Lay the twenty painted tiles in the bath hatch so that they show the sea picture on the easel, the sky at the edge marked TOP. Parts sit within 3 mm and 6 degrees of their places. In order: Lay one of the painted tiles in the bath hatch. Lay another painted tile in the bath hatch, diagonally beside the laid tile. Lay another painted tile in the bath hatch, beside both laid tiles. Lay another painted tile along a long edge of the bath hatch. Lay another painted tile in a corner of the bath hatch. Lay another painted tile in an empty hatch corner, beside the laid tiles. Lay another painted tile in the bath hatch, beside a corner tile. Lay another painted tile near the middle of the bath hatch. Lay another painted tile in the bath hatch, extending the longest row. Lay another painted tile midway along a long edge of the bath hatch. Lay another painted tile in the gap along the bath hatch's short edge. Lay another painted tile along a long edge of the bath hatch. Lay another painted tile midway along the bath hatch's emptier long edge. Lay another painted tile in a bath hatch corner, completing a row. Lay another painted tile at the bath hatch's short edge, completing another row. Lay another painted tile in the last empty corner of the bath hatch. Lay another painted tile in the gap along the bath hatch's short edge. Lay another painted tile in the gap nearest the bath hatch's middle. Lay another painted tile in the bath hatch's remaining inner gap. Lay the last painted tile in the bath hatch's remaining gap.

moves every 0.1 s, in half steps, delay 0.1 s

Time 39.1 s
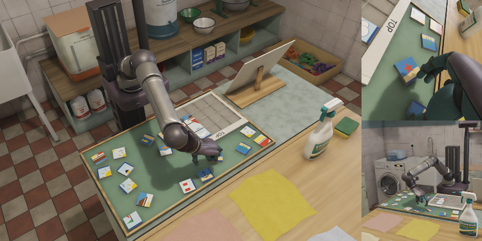C545 R512722417502600502590498544058t514510625i524583626m507583626r490540566l478539559e458658482

R499518469l501500500
hold
hold
hold
hold
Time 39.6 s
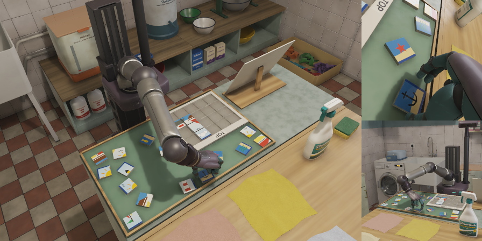C545 R512726409502600501591498542058t514510625i524583626m507583626r490540566l479539560e458668476

hold
hold
hold
R500496503
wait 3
R498514503
R498528503
R498532503
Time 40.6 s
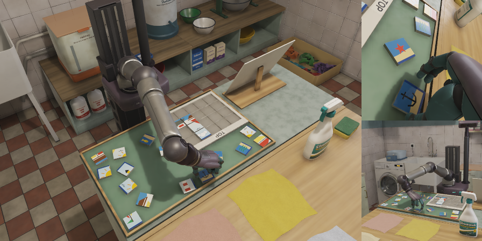C545 R513726409502600501591498542058t514510625i524583626m507583626r490540566l479539560e458668476

R498526503t501506500i500494500m500494500
Rt501512500i500488500m500488500
Rm500488500
Rt500502500i500499500m500499500
Rt501508499i499499499m500499499r500500499l500500499
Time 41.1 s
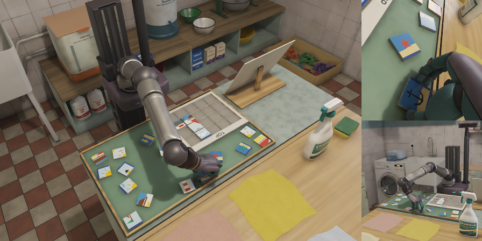C545 R512730409502600501591498542046t515514625i524576626m507576626r490540566l479539560e458669476

R499502502t501516497i499496498m499496497r500500497l500500497
Rt501518497i499493499m499493498l501500497
R500494503t501519497i499490499m500491498r500500497
R500484503t501518497i499490499r500500497l501501497
R500474503
